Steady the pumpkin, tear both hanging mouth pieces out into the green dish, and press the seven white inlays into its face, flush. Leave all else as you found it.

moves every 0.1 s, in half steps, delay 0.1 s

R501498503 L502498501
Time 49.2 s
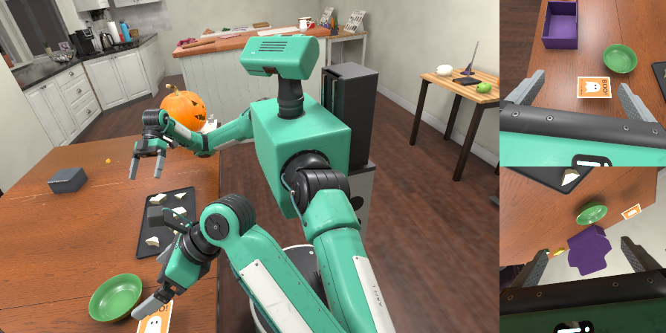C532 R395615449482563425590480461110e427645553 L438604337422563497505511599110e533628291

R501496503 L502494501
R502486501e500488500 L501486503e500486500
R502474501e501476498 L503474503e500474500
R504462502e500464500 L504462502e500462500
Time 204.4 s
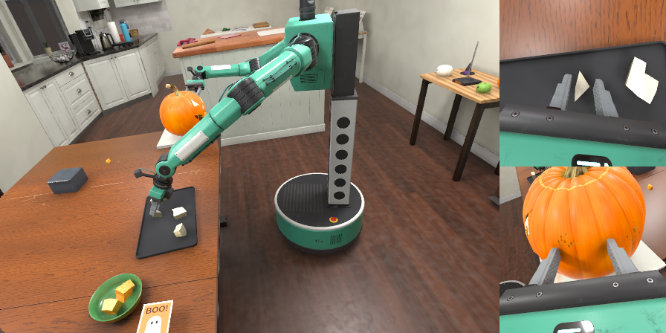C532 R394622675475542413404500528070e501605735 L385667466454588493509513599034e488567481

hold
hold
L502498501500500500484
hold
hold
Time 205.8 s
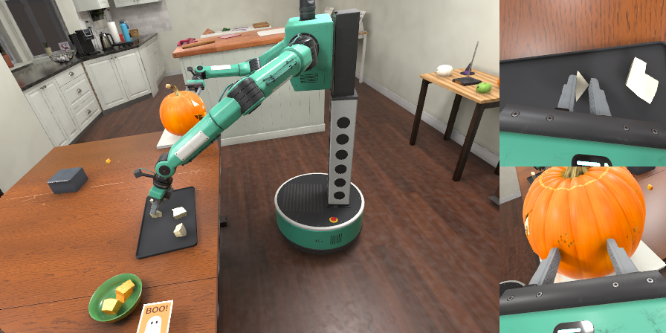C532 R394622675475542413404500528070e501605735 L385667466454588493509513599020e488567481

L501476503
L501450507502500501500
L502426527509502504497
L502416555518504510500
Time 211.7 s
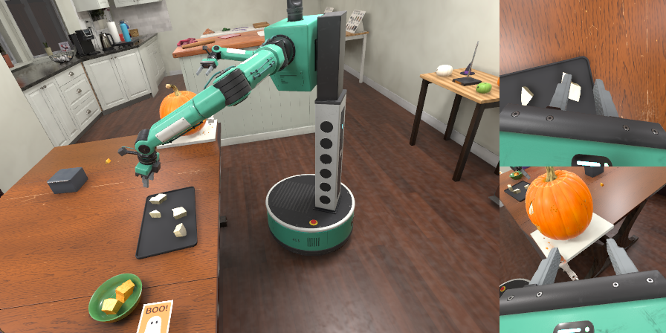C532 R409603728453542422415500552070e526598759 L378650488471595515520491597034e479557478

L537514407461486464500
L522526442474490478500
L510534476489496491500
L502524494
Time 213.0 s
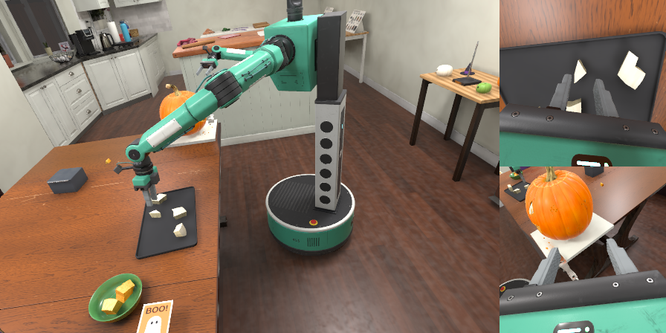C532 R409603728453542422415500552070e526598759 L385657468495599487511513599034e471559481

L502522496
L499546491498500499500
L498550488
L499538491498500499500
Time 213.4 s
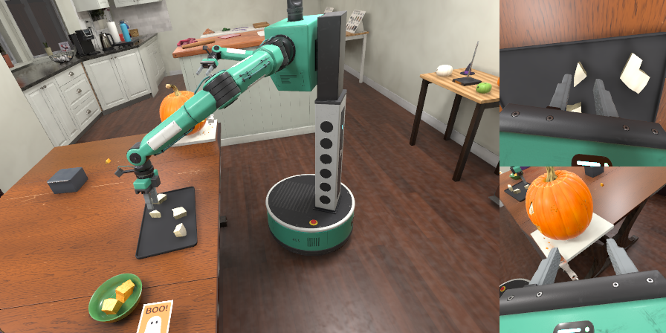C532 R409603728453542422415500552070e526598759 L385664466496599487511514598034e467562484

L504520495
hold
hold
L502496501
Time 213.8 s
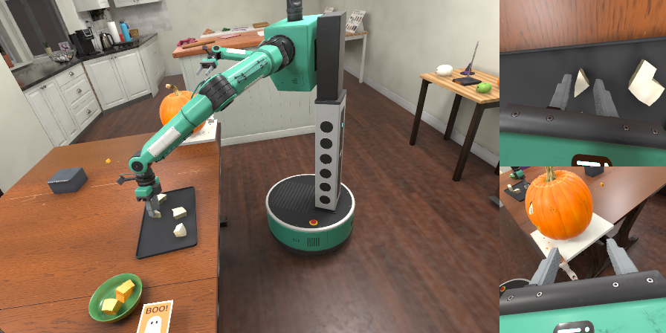C532 R408603728453542422415500552070e526598759 L385668465496599486511514598034e466563485

L502496501500500500497
L502498501500500500496
L502496501500500500497
hold
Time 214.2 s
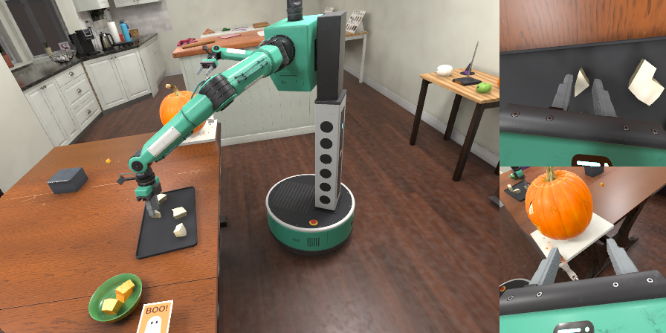C532 R408603728453542422415500552070e526598759 L385668465496599486511514598030e465563485

L502496501500500500497
hold
L504498502500500500497
hold
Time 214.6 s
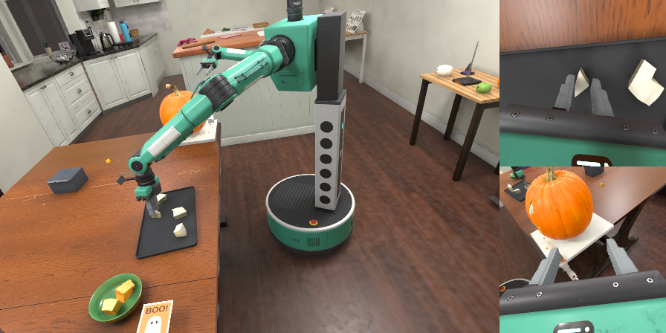C532 R409603728453542422415500552070e526598759 L385668465496599486511514598022e465563485

L502496501499500502497
hold
hold
hold
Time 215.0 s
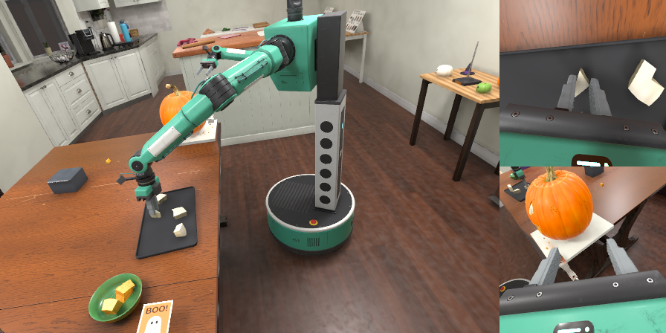C532 R409603728453542422415500552070e526598759 L385668465496599486511514598020e466563485

R497506481500496500500 L504474500
R491512459500492500500 L507450505502500501500
R486522435500488500500 L510434528508502506500
R482528420500486500500 L517432557517502512500
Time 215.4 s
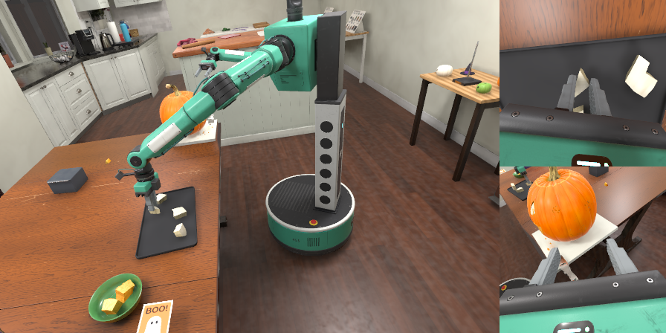C532 R406606721457542420412500547070e522599756 L385660468494599489511512599020e471560482

R478534404498484499500 L527446590524504519500
R476532398498482499500e444506448 L535468613531506524500
R475536396500482500500 L535478626534506528500
R474534398500482500500 L535478626534506528500e561488478
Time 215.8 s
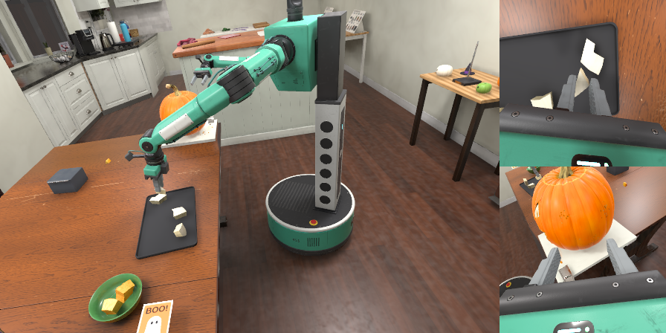C532 R401613702467542415407501537070e514602748 L391652486481598506514497599020e482555476

R476534403500486500500 L536478629534506528500
R480528420500490500500 L535478626533506529500
R487526438 L537480627531508529500
R491516459 L535478626531508529500
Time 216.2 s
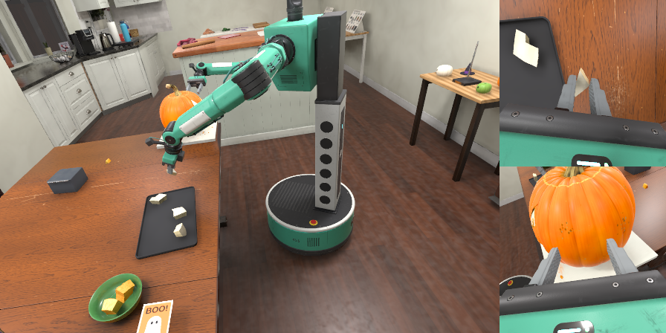C532 R395621682476542412404502528070e502603733 L399647515460586532522475594020e497551472

R498508480 L536480629529506528500e517508496
L533480621528504527500
L524484591520504519500
L516490555512502512500
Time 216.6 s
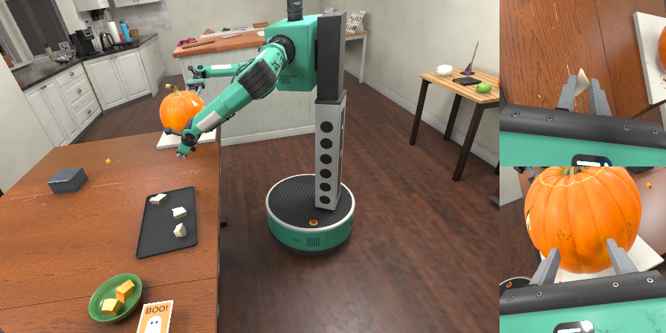C532 R395622679475542413404502528070e502604732 L405644537448571547530463588020e500552471

R502498501 L511494535508502508500
L511496531508502506500
L510494533508502508500
Re497500497 L508492532506500507500e466476509
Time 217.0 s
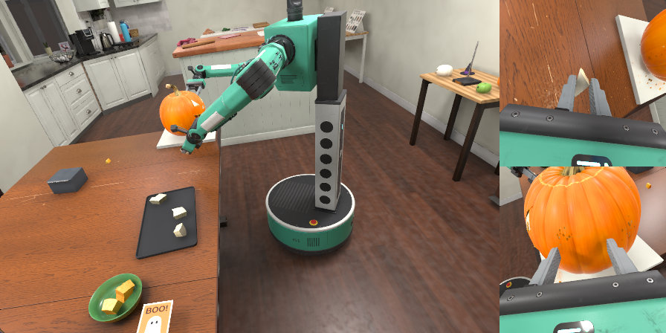C532 R395622679475542413404502528070e502604732 L407643545445564553534459585020e498552472

Re497500497 L510492533506500507500e452462515
L511494540506502507500e454470515
R502498501 L516488565512502514500e455490513
L525484600519502521500e445514516
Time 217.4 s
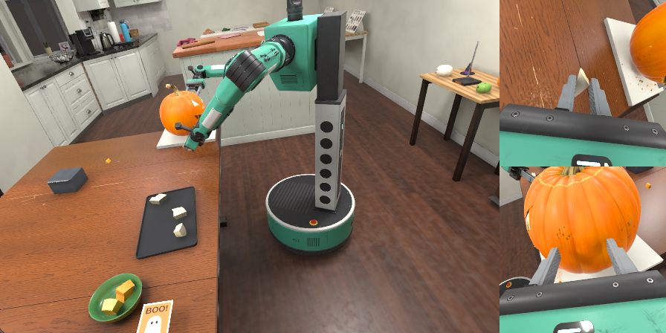C532 R395622679475542413404502528070e502604732 L408642552442560556536458583020e492546474

L530486617524500525500
L531482622524500525500
L530484624524498525500
L530486624524496525500
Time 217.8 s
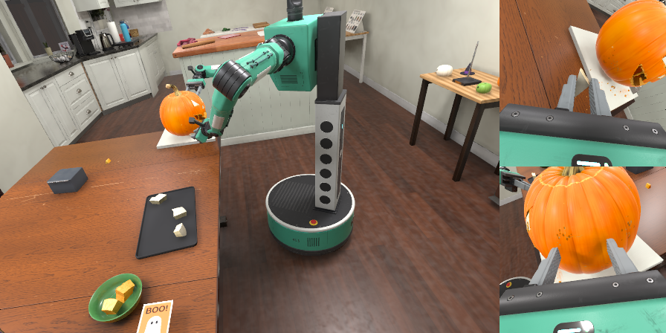C532 R395622679475542413404502528070e502604732 L414638577433538564544451575020e480552477

L528490623522494525500
L524490621521492522500
L520490617520490519500
L510492604519490517500
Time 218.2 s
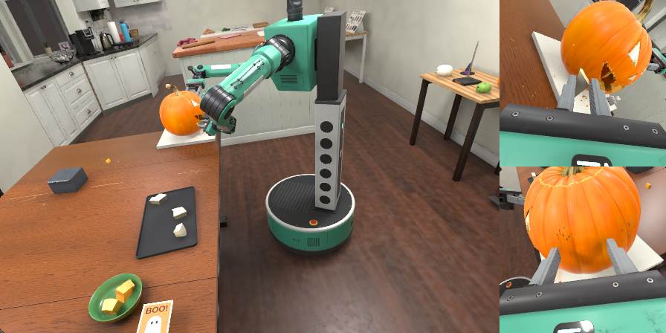C532 R395622679475542413404502528070e502604732 L420637602426516565549447569020e464573488

L497496579513494510500
L482496551
L483494525501500503500
hold
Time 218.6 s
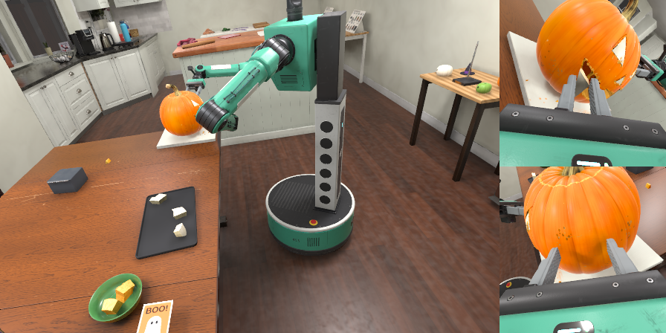C532 R395622679475542413404502528070e502604732 L418636617422506563550445567020e454589500

L502498501
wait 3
R504498502
R505498504 L504500500
hold
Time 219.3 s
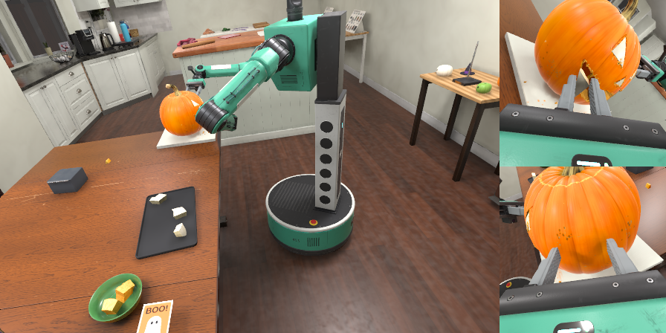C532 R395622679475542413404502528070e502604732 L417636618422506563550445567020e454589501

R503498503
hold
hold
R503498484500498500500
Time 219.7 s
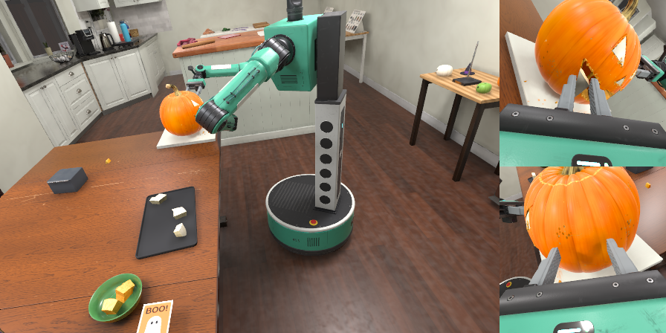C532 R395622679475542413404502528070e502604732 L418636617422506563550445567020e454589501

R503500468502498501500
R503504468
R500504478
hold
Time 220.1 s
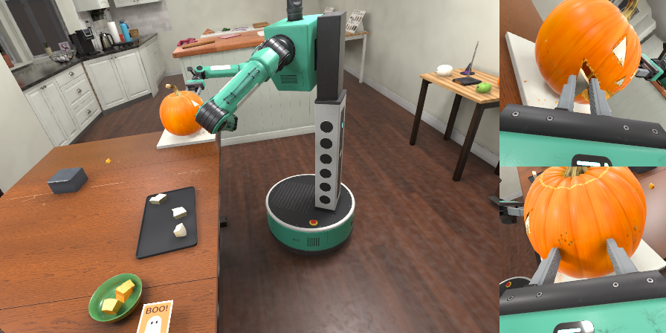C532 R395623675475542413404501528070e501605730 L418636618422506563550445567020e454589501

hold
R500502489
Re492494494
hold
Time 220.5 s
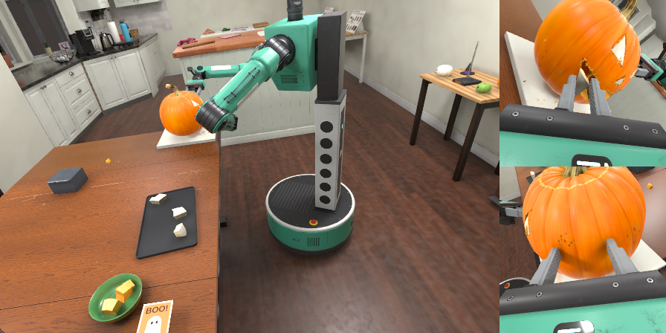C532 R394623675475543413404501528070e501605730 L418636618422506563550445567020e454589501

L501498498
L500498500
R501502492 L495494507496498494500
R502500494 L489492515493498491500e482490512
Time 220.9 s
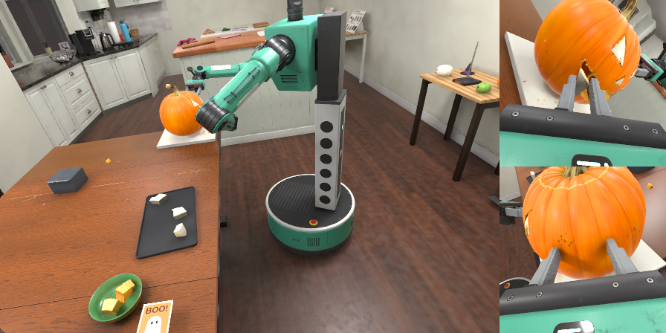C532 R394623675475543413404501528070e501604731 L417636618422508562549445568020e454589501

L488492517493498491500e481492514
R502500494 L489494515
L491494511
L492496508498500499500
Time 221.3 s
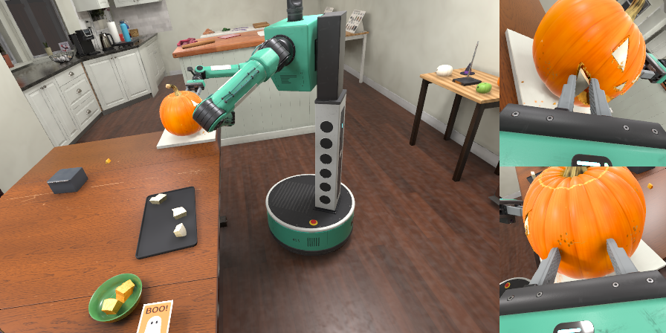C532 R394623675475543413404501528070e501605731 L414635621422513561546445570020e451588503

L496498505
L499498502500500500500
hold
hold
L503496497499500502500
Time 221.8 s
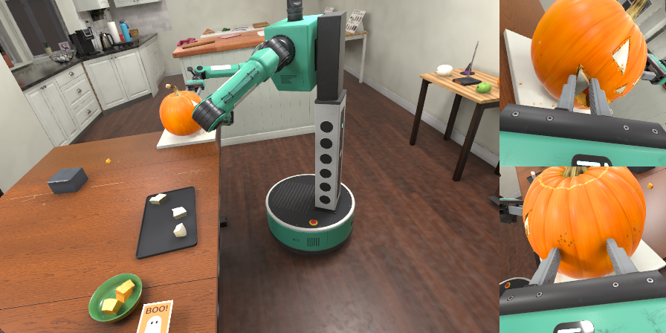C532 R394623675475543413404501528070e501605731 L414635622422514561545445570020e450589504

hold
L503496499504500506500
L499498502507500509500
L498502504507500509500
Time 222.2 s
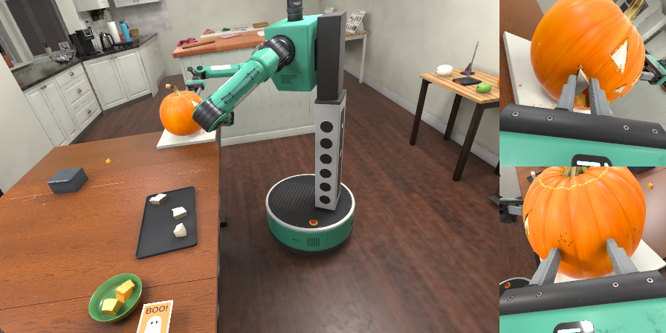C532 R394623675475542413404501528070e501605731 L413634622422509561548446569020e451589504

L500502504506500507500
L501500503505500504500
hold
hold
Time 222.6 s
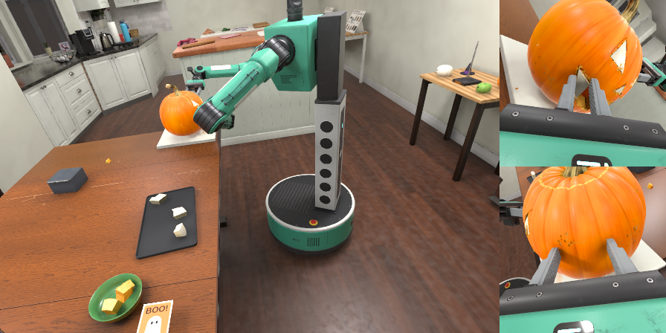C532 R394623675475543413404501528070e501605731 L413635622421505562549445567020e451591505

L502498501500500500497
L502498501499500502496
L505498498499500506508
L506498496497500512500
